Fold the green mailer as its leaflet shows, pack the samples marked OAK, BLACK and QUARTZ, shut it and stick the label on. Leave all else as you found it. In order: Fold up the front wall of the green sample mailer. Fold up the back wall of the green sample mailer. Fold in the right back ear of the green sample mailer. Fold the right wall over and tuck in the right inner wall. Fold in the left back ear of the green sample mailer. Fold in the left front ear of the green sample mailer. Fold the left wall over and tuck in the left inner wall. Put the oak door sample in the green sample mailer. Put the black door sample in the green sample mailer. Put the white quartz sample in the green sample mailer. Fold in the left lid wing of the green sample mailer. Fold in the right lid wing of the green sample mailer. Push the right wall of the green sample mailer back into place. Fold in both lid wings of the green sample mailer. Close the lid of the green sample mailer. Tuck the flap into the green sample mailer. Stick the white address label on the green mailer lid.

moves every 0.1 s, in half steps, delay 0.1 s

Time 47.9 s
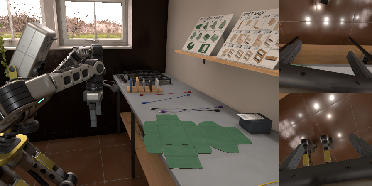C517 R457590449500600500503500400110e413548394 L442582539500600500497500600110e400539596

hold
R500496500 L500496500
R500486500e500486500 L500486500e500486500
R500470500e500470500 L500470500e500468500
R500458500e500458500 L500458500e500458500
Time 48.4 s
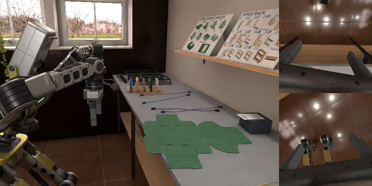C517 R457588449500600500503500400110e413547394 L442580539500600500497500600110e400538596

R500450500e499456501 L500450500e499456499
R500450500e500456503 L500450500e500458497
R500456500e500460500 L500456500e500460500
R500462500e500460500 L500462500e500460500
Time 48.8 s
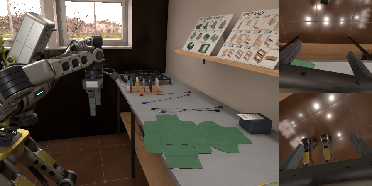C517 R457577449500600500503500400110e413538394 L442569539500600500497500600110e399529596

R500464500e500460500 L500464500e500460500
R500460500e500460500 L500460500e500460500
R500460500e500460500 L500460500e501462501
R500462500e500460500 L500460500e501460501
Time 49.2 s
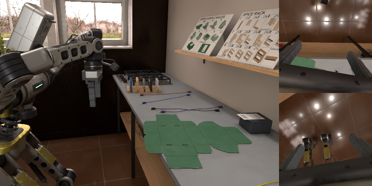C517 R457568449500600500503500400110e413529394 L442560539500600500497500600110e399520596

R500460500e500460500 L500460500e500458500
R500464500e501462499 L500464500e500460500
R500476500e500466497 L500476500e500466503
R500490500 L500490500
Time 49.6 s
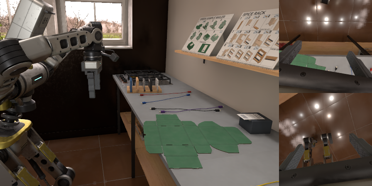C517 R457560449500600500503500400110e413520394 L442552539500600500497500600110e400511596

hold
hold
hold
hold
B499500499
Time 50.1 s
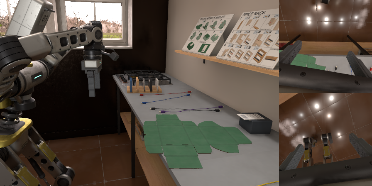C517 R457560449500600500503500400110e413518394 L442552539500600500497500600110e400509596

B491500489
B478501471
R494498497 B466501456
B462501452
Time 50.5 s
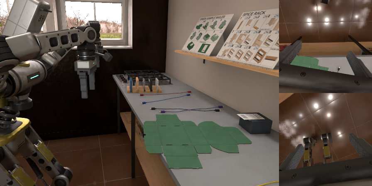C517 R449560443500600500497500400110e405518391 L439552534499600500503500600110e399509594

L499500499 B468501460
L503502500 B482501477
B499500489
R507502501 L506502503 B515500485
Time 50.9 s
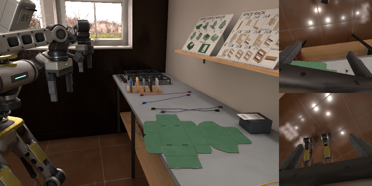C517 R430560434501600500487500401110e379518386 L430551525500600500513500599110e397509588

B528500469
R503502497 L503500497 B539499453
B547497442
B552496435
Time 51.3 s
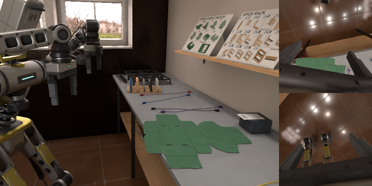C517 R437560422500600500477500403110e380518381 L446552512500600500523500597110e416509581

R500500497 B554496432
B553497433
L500500500 B549497438
B541498448
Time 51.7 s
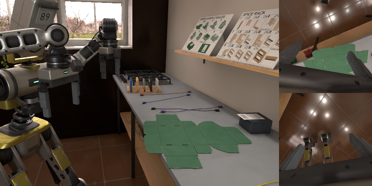C517 R443560397500600500457500410110e379518369 L470552484500600500543500590110e454509557

B530499461
B518499477
R499498504 B507500493
L497498503 B505500509
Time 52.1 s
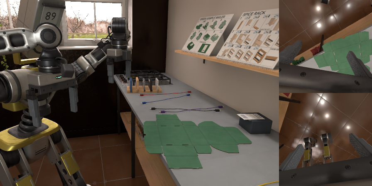C517 R444560384500600500448500414110e377518362 L480552467500600500552500586110e475509539

L499500504 B511500523
R504500501 B521501536
L506502500 B529501547
R504502501 B535502556
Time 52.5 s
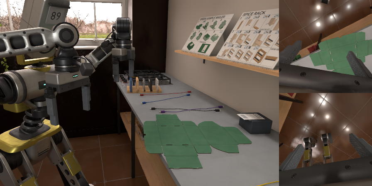C517 R457560387500600500455500411110e388518359 L486552473500600500545500589110e475509542

B540502564
R501500501 L500500500 B543503570
B544503574
B544503575
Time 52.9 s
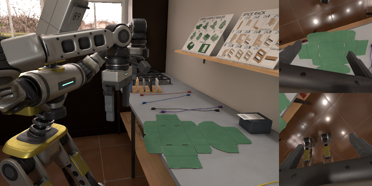C517 R490560397500600500474500403110e426518356 L501552487500600500526500597110e477509553

L499500501 B543503572
R500500500 B540503567
B536502561
B531501552
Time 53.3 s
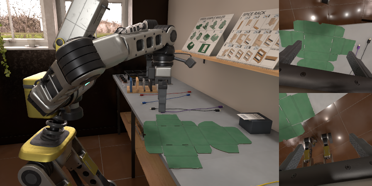C517 R522560415500600500495500400110e469518362 L513552505500600500505500600110e475509564

B524501541
B517501528
L499498499 B509500515
R497500497
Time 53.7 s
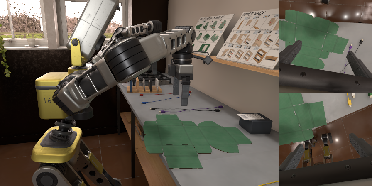C517 R537560427500600500507500400110e494518369 L518552516500600500493500600110e473509571

hold
L499500499
hold
hold
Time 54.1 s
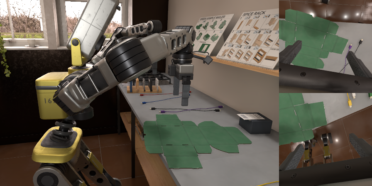C517 R537560427500600500507500400110e495518369 L518552516500600500493500600110e473509571

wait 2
L500502497
L501504490494496500500
L501506482487492502500
L503508473483488503500
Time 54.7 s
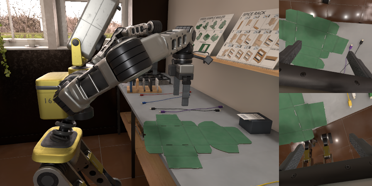C517 R537560427500600500507500400110e495518369 L518552515500600499492501600110e474509571

L505512463479484505500
L504512452472478507500
L505510445465472511500
L508506439459468514500e507516507
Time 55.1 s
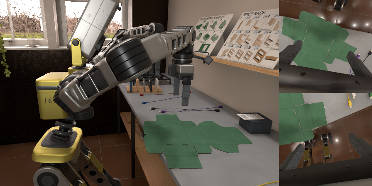C517 R537560427500600500507500400110e495518369 L519554507497598482479517596110e476512572

L512502432457462517500
L513494427454456523500
L518486426450452530500
L526478428446448537500
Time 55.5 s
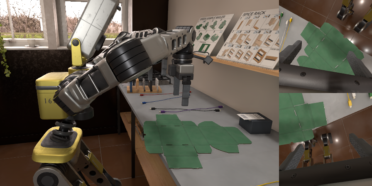C517 R537560427500600500507500400110e495518369 L521555492494587451450540577110e478516574

L535472434443442543500
L546464442442438550500
L558460456439436556500
L573460472438432563500
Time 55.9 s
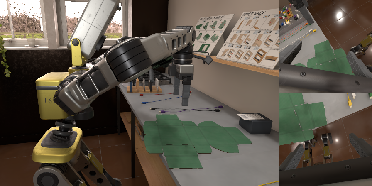C517 R537560427500600500507500400110e495518369 L529549477500558418413540529110e481523576

L586464490436430571500
L596474508434432576500
L606486531434430578500
L612502553433430583500
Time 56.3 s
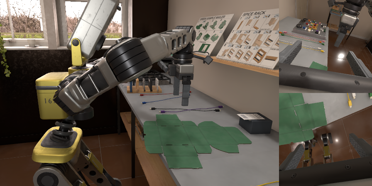C517 R537560427500600500507500400110e495518369 L547541474526521406405488471110e483531579

L613522573430428583500
L610542593429426581500
L604560609427426580500
L594578622426424579500e502536507
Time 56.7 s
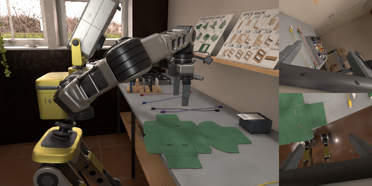C517 R537560427500600500507500400110e495518369 L571546490567505426458420456110e483540581

L579592632426422579500e502530504
L559604635426418576500e504534501
L537616633427418572500e506534500
L515618624431418567500
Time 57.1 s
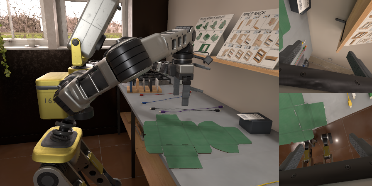C517 R537560427500600500507500400110e495518369 L588565517591524467527404506110e483548582

L495616608435422563500
L477610586441426560500
L462598566448432555500
L453586550455440548500e501524499
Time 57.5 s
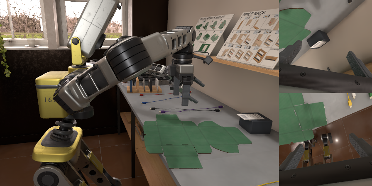C517 R537560427500600500507500400110e495517369 L588591541580560500543443570110e484553582

L449576537462446544500e501526499
L451564526467452541500
L454550514471460536500
L458540507476466532500
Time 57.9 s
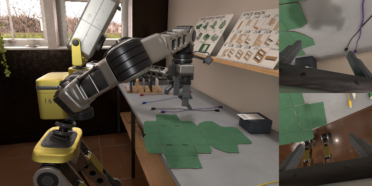C517 R537560427500600500507500400110e495518369 L577608550554584506520481596110e485558581

L463530504481472526500
L472522501486480520500
L479516499492488514500
L490508499496494507500
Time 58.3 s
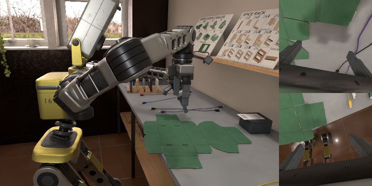C517 R537560427500600500507500400110e495518369 L569615551534594501501498600110e485559581

L496502499
hold
L500500500500500500500
L501500501
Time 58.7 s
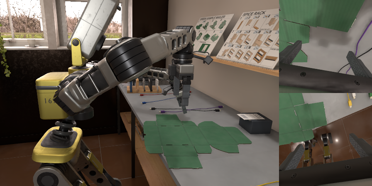C517 R537560427500600500507500400110e495518369 L568616550531595501498500600110e485560581

hold
R500500503501502501500
R497502509506504503500
R495506520511508502500
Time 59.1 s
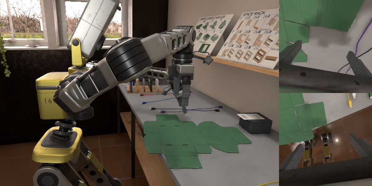C517 R537560427500600500506500400110e495518369 L568616551531595500498500600110e485560581

R494508530517514505500
R491508538522520509500e501504499
R489506547526524513500e501504499
R485504557530530517500e504510496
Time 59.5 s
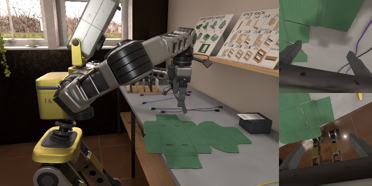C517 R536561433496599513496512401110e496519369 L568616551531595500498500600110e485560581

R485498566536536523500e505514494
R484492573539542529500e504516493
R485484577542550534500e504518493
R490474578545554542500e504520490
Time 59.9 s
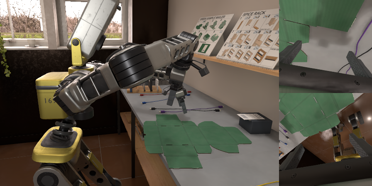C517 R532561447487591540466534412110e497522368 L568616551531595500498500600110e485560581

R497462577547558552500e505520491
R504452575546562562500e505522491
R515444569547566572500e505526491
R530438559548566583500e504526490
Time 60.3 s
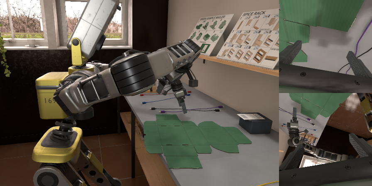C517 R531553464482565574421535450110e498526366 L568616551531595500498500600110e485559581

R547434544548566592500e504522493
R565438531548568600500e501522490
R580448515549566609500e502528489
R595460496549564615500
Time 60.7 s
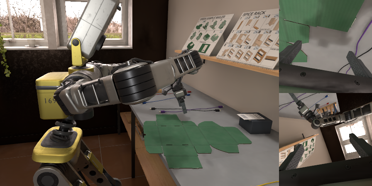C517 R541540475496524597402478502110e498531365 L568616551531595500498500600110e485560581

R607478483552562617500
R612502477555560620500
R612528477553560619500
R605552478550558616500
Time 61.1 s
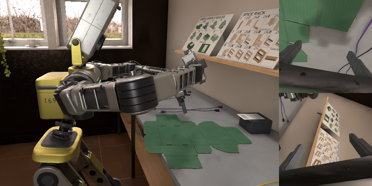C517 R563535472534499594463408512110e500537364 L568616551531595500498500600110e485560581

R590572480547556610500
R574592482546554606500e528524529
R556608481541556602500
R535620481537556598500
